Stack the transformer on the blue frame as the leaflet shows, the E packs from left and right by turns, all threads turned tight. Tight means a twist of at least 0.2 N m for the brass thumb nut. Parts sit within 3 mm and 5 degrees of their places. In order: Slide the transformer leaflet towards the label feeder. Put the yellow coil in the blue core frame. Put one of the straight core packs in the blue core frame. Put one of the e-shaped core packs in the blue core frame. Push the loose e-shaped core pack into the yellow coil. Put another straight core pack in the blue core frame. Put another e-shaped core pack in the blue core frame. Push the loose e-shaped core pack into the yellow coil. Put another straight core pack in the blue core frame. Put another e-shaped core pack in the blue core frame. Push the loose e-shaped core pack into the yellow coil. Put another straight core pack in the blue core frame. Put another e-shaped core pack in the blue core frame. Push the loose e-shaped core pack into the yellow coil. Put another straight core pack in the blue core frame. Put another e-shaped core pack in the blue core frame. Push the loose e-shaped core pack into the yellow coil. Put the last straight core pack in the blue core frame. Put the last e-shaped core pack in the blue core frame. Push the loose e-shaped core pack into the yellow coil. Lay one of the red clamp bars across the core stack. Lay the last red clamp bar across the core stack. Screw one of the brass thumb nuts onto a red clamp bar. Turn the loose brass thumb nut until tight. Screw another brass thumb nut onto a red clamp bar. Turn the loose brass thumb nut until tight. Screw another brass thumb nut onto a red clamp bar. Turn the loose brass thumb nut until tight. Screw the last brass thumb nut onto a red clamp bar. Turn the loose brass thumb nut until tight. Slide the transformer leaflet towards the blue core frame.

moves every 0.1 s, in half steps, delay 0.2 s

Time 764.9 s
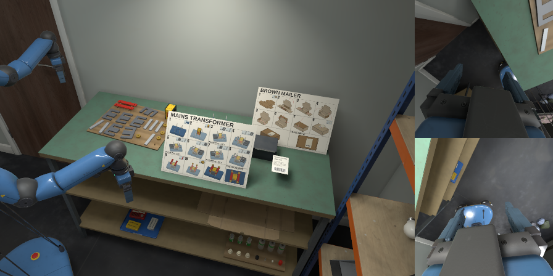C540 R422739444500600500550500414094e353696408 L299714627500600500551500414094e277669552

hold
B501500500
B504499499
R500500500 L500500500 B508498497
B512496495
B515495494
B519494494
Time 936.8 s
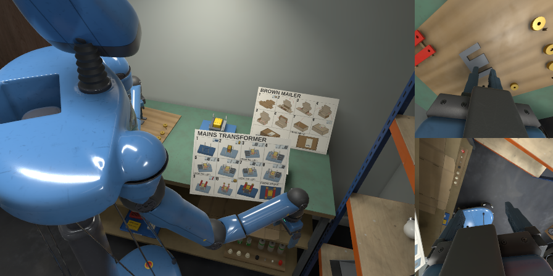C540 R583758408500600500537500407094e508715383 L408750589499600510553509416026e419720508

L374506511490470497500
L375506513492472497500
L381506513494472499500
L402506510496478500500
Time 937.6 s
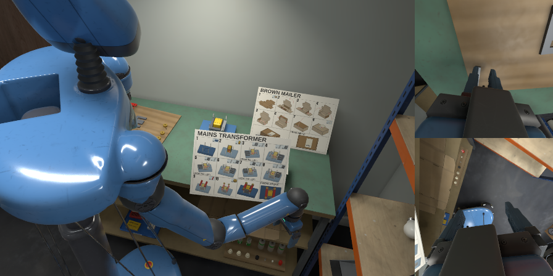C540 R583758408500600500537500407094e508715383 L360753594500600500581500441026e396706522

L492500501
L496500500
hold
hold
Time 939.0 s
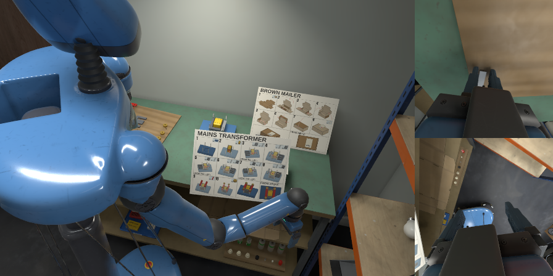C540 R583758408500600500537500407094e508715383 L357761594500600499582499443026e394705523

L500502500500500500500
hold
L500500500500500500474
L500500500
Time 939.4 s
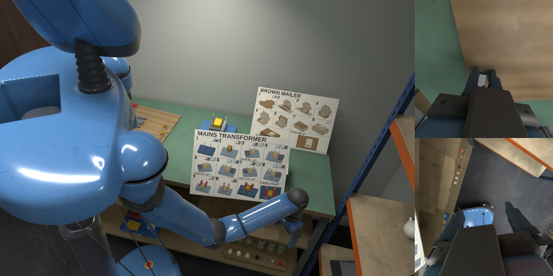C540 R583758408500600500537500407094e508715383 L357764594500600500582500443026e394705523

hold
hold
hold
hold
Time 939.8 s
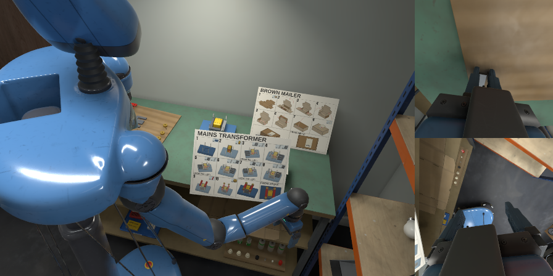C540 R583758408500600500537500407094e508715383 L357764594500600500583500444016e394705523

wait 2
L500472500
L508446499
L538442497500498500500
L574454497502496502500
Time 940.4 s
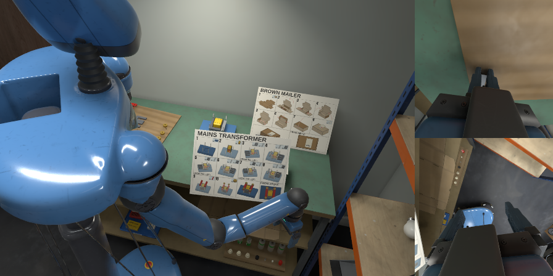C540 R583758408500600500537500407094e508715383 L358762594500600500583500444015e394705523

L604468497504494502500
L623478497506492501500
L629482496510492501500
L630482496512492501500
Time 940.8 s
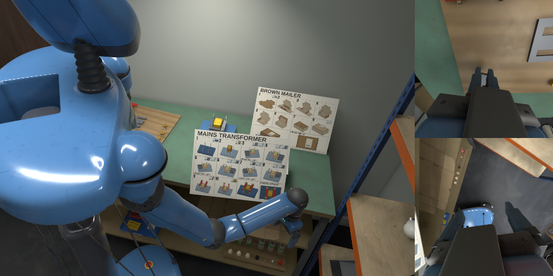C540 R583758408500600500537500407094e508715383 L372751594499600503584502446015e402710520

L630482496510492499500
L630482496510492497500
L630484496509492495500
L630484496507492493500
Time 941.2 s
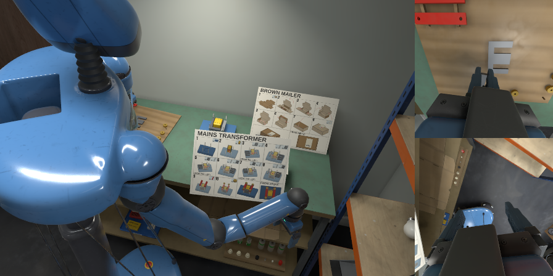C540 R583758408500600500537500407094e508715383 L401747593497599511587507452015e415717513

L633482498507492493500
L633482498507492493500
L630482496507492491500
L630482496505494489500
